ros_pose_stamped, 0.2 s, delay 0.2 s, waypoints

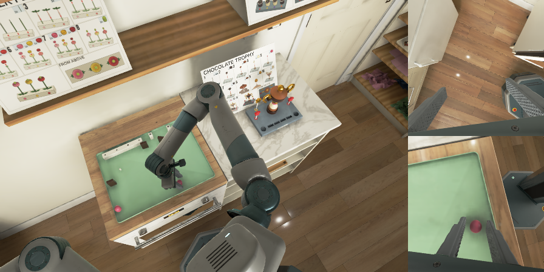R 415 -219 906, -20 -15 -97, -60 80 0, 44. L 560 555 1071, 0 0 -100, 0 -100 0, 128. Base. Camera 119 8 2063, 25 -38 -89, -85 -52 -2
right_pose: {position: {x: 0.4150, y: -0.2193, z: 0.9057}, orientation: {x: 0.315, y: -0.941, z: 0.039, w: 0.118}}
right_gripper: {position: 0.0437}
left_pose: {position: {x: 0.5596, y: 0.5545, z: 1.0711}, orientation: {x: -1.000, y: 0.000, z: 0.001, w: 0.000}}
left_gripper: {position: 0.1280}
base: {forward: 0.0000, left: 0.0000, turn_left: 0.000}

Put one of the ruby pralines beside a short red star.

right_pose: {position: {x: 0.4155, y: -0.2184, z: 0.9060}, orientation: {x: 0.315, y: -0.941, z: 0.038, w: 0.117}}
right_gripper: {position: 0.0367}
left_pose: {position: {x: 0.5595, y: 0.5540, z: 1.0714}, orientation: {x: -1.000, y: 0.000, z: 0.000, w: 0.000}}
base: {forward: 0.0003, left: 0.0002, turn_left: 0.001}
